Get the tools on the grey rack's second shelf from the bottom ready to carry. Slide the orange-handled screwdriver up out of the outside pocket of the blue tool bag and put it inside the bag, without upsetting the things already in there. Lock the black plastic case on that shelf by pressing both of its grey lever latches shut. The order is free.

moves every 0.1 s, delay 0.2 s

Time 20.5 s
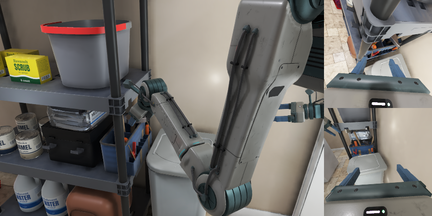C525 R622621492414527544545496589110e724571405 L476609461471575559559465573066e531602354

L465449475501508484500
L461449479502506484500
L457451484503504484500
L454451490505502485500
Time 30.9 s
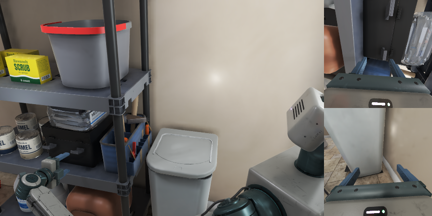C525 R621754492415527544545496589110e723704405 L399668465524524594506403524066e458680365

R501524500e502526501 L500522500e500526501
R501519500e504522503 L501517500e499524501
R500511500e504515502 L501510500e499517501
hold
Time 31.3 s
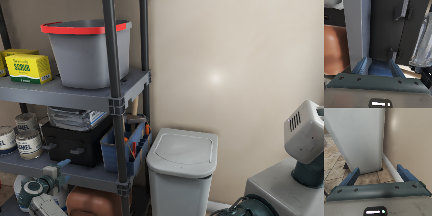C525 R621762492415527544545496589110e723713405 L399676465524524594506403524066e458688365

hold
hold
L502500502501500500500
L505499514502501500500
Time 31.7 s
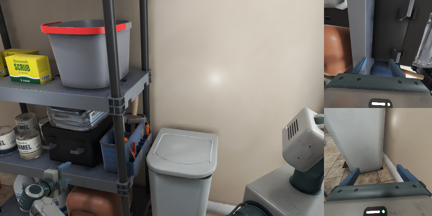C525 R621765492415527544545496589110e724716406 L399679465524524594506403524066e457693366

L509497526503502499500
L511495532504501499500
L510493529505501499500
L507486522507500498500
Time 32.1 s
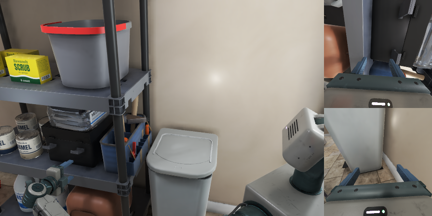C525 R621765492415527544545496589110e724716406 L400679468525523594506403522066e458693369

L505477516509500497500
L505472515511500497500
L506471517512500497500
L507473520511500497500
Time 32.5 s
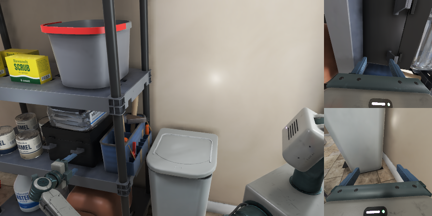C525 R621765492415527544545496589110e724716406 L402675477526514595503401514066e459693375

L507476520510500497500
L505476516508500498500
L504477512507500499500
L504481511
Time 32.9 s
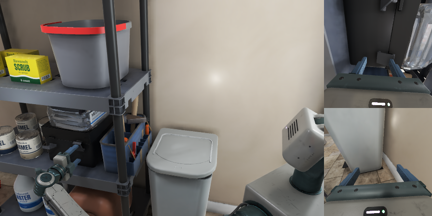C525 R621765492415527544545496589110e724716406 L404667483527501596500400501066e460692380

L504489512
L503495510501500499500
hold
hold
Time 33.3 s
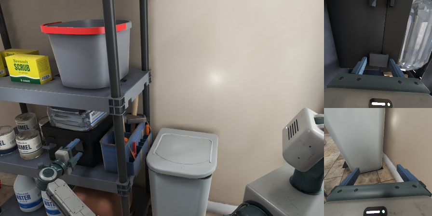C525 R621766492415527544545496589110e724716406 L405662487527496596499400496066e460691384

hold
L501499499500500500460
L501499499500500500460
L501499499500500500460
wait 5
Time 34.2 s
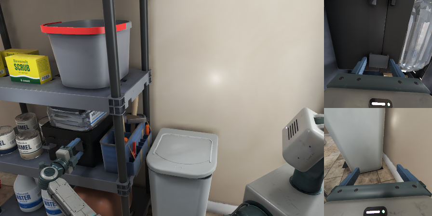C525 R621766492415527544545496589110e724716406 L406661488527496596498400496066e461691385

L501500500500500501460
L501499500500500501490
L501500500499500501490
L500500500495500502490
L501501501491500503500
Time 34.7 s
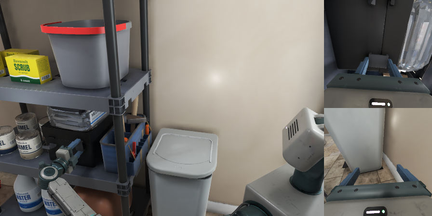C525 R621766492415527544545496589110e724716406 L406661488527496596498400496054e461691385

L501502501487500504500
L501502501486500504500
L500502500488500504500
L500502500
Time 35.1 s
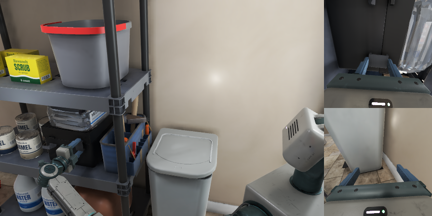C525 R621766492415527544545496589110e724716406 L406661489527501596500400501054e460689386

hold
hold
hold
L500500499498500500511
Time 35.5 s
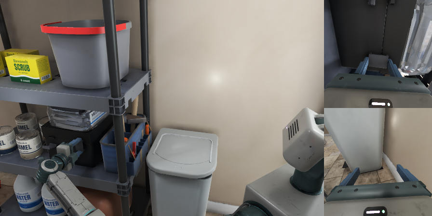C525 R621766492415527544545496589110e724716406 L406661489526510596503400510055e460688387

L500499497500500500500
L497498488
L492498478500499500500
L479500471499494501500
L466506469498489503500
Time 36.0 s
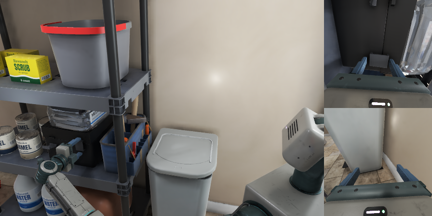C525 R621766492415527544545496589110e724716406 L405662488526510596502400510066e459688386

L454514469497483504500
L448520471496481505500
L445523475496480505500
L445525479496481505500
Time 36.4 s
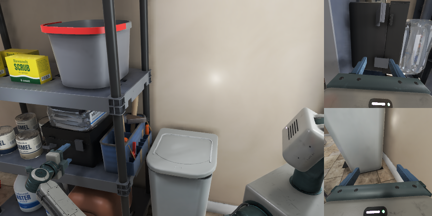C525 R621766492415527544545496589110e724716406 L396664479516512598504401512066e457688378

L447525485496482504500
L450523490496482504500
L456519497496484504500
L463515503497486503500
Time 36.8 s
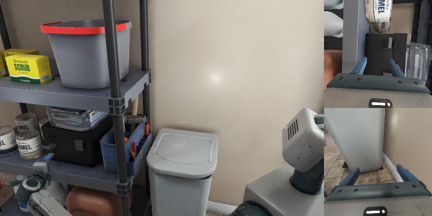C525 R621766492415527544545496589110e724716406 L378672471495517598506402517066e456688373

L473509507498489503500
L482505508498492502500
L490502506
hold
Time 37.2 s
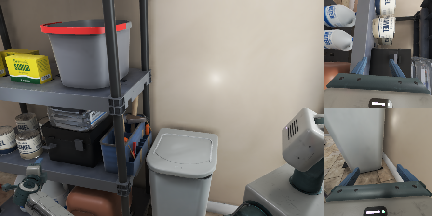C525 R621766492415527544545496589110e724716406 L364678472477520595506403522066e456684378

hold
hold
hold
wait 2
L500497500
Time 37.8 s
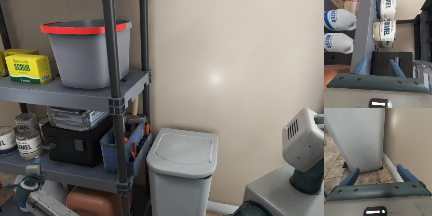C525 R621766492415527544545496589110e724716406 L362679473474521594506403523066e456683380

hold
hold
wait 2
L504498515501500500500
L508497529502500500500
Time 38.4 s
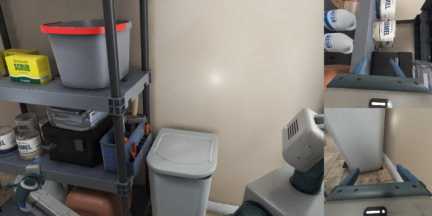C525 R621766492415527544545496589110e724716406 L362679473474521594506403523066e456683381

L510496536503500499500
L509493532505499499500
L507486523507500498500
L505477517510500498500
